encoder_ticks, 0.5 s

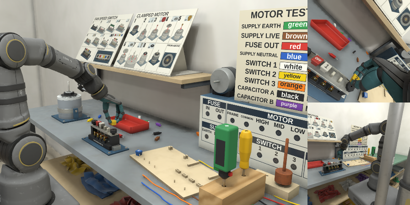R joints -11 -10 15 123 -29 38 53, 425 128 116, 0 0 -100, 99 -14 0, 12, tips 13 28 104, 20 53 105, 6 53 105. Torso joints 413. Base. Camera -135 -810 442, 61 76 -23, 78 -63 0
1927,1936,2217,3449,1720,2483,2645,12,13,28,104,20,53,105,6,53,105,413,0,0,2048

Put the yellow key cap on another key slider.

1892,1974,2259,3429,1714,2461,2646,0,16,42,99,18,45,103,5,47,102,413,0,0,2048
